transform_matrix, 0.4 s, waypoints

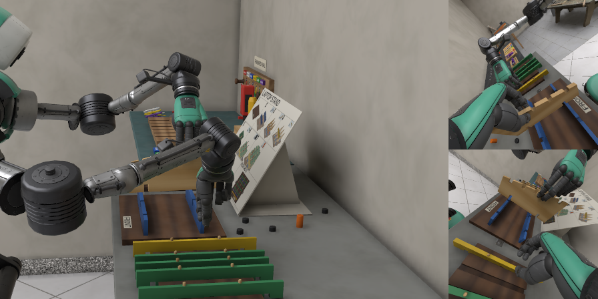R 582 -172 79, -1 0 -100, 10 100 0, 18, tips 15 30 125, 24 63 126, 7 63 125, -10 40 66, -21 39 59. L 554 15 168, 0 0 -100, -1 100 0, 4, tips 15 -37 124, 23 -56 125, 6 -56 126, -10 -42 56, -22 -42 51. Base. Camera 380 -1444 531, 18 96 -23, 98 -18 3
right matrix: -0.995 0.099 -0.011 0.582 0.099 0.995 0.004 -0.172 0.012 0.003 -1.000 0.079; gripper: 0.018; thumb: 0.015 0.030 0.125; index: 0.024 0.063 0.126; middle: 0.007 0.063 0.125; ring: -0.010 0.040 0.066; little: -0.021 0.039 0.059
left matrix: -1.000 -0.009 -0.001 0.554 -0.009 1.000 -0.002 0.015 0.001 -0.002 -1.000 0.168; gripper: 0.004; thumb: 0.015 -0.037 0.124; index: 0.023 -0.056 0.125; middle: 0.006 -0.056 0.126; ring: -0.010 -0.042 0.056; little: -0.022 -0.042 0.051
base: 0.000 0.000 0.000

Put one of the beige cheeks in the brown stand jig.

right matrix: -1.000 0.005 -0.004 0.585 0.005 1.000 -0.002 -0.176 0.004 -0.002 -1.000 0.059; middle: 0.006 0.063 0.125; little: -0.021 0.039 0.060
left matrix: -1.000 -0.009 -0.009 0.547 -0.009 1.000 -0.007 -0.044 0.009 -0.007 -1.000 0.146; gripper: 0.000; thumb: 0.017 -0.054 0.118; index: 0.022 -0.048 0.122; middle: 0.006 -0.048 0.122; little: -0.021 -0.042 0.050
